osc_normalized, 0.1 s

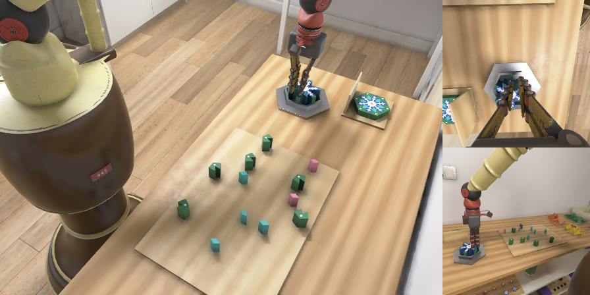R 389 597 75, -1 0 -100, -97 -25 1, 11. Camera 855 -209 773, -47 48 -74, 71 70 1

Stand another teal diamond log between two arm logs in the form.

[-0.001, 0.000, -0.005, 0.000, 0.000, 0.000, 1.00]
